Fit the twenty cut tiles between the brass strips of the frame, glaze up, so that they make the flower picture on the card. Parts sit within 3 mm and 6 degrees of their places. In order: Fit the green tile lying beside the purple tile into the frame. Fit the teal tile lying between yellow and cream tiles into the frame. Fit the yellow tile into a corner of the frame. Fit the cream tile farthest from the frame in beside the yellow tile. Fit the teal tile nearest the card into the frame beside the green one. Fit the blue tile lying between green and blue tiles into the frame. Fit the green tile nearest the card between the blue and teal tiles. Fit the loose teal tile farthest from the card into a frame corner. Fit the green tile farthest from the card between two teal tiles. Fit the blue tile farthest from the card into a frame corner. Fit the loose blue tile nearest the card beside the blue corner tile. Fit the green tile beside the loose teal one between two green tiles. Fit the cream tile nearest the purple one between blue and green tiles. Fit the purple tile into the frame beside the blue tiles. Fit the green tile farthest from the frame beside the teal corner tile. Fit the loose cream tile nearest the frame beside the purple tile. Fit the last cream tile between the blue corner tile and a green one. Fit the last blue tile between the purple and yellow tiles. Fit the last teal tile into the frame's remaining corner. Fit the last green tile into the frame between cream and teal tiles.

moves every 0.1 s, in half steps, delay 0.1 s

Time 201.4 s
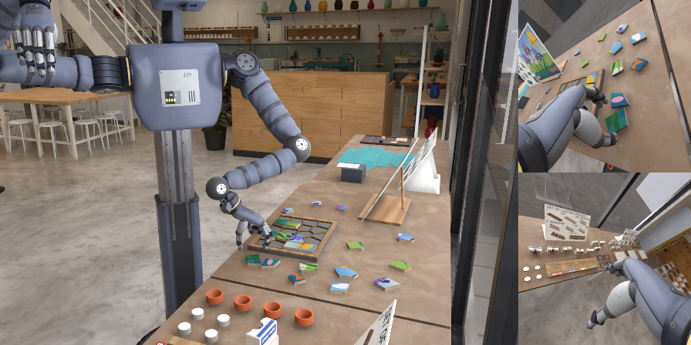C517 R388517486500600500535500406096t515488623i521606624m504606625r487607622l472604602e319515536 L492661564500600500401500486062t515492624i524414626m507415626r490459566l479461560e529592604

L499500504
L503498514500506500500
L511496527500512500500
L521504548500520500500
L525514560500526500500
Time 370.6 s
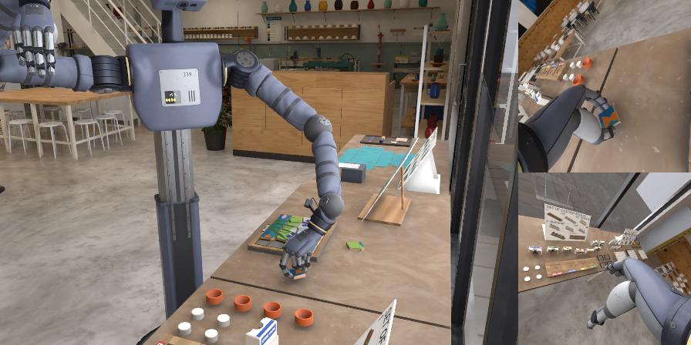C517 R388517486500600500535500406096t515488623i521606624m504606625r487607622l472604602e319515536 L523665538500600500593500536034t515479624i524430625m507430625r490459558l479460553e550573611

L465454585500534500500e536458547
L461468592500538500500
L457482595502540501500
L457492595502540501500r499499499
L457502595502540501500
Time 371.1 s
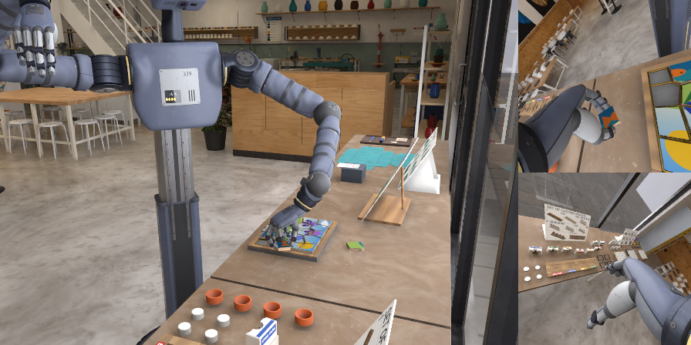C517 R388517486500600500535500406096t515488623i521606624m504606625r487607622l472604602e319515536 L513655562501600500600499503034t515479624i524430625m507430625r490459558l478459552e557565623

L459510596501540503500
L460518594501540503500
L463522585500534500500
L469524569500528500500
L477524551502522501500
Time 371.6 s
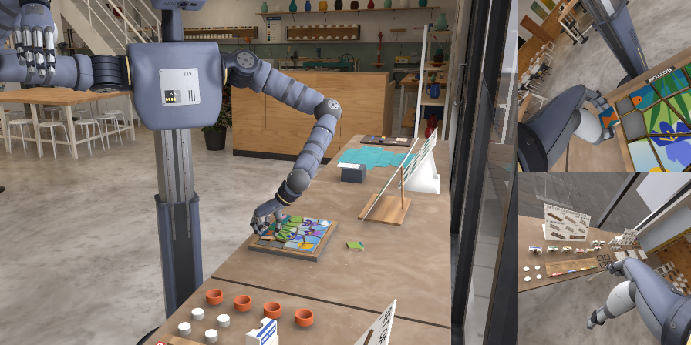C517 R388517486500600500535500406096t515488623i521606624m504606625r487607622l472604602e319515536 L502659586500600499595500469034t515479624i524430625m507430625r489458557l478459552e558565629

L487524531502514501500
L495518515
hold
hold
hold
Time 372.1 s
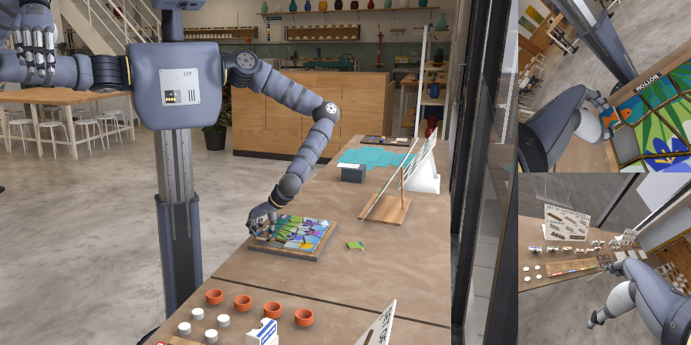C517 R388517486500600500535500406096t515488623i521606624m504606625r487607622l472604602e319515536 L500664592500600500592500461034t515479624i524430625m507430625r489458557l478459552e557567629

hold
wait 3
L499504497
L499508497
L498514499
L500520500
